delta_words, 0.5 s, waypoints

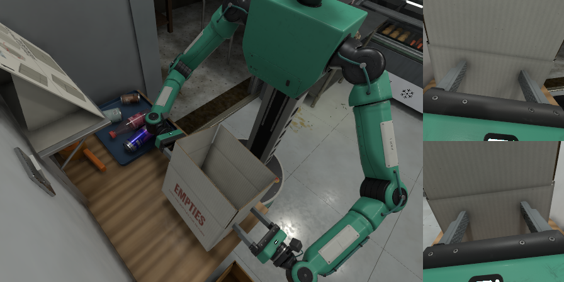R -33 699 454, 67 0 -74, -70 -32 -64, 90. L 170 700 230, -68 1 73, 70 32 64, 91. Base. Camera 1667, 7 79 60, 100 -9 0

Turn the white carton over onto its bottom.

R left 1 down 38 away 7 tipaway 13 ccw 2 tipright 13 close 1 L right 6 down 38 near 3 tipaway 13 ccw 2 tipright 13 close 1 B500500500
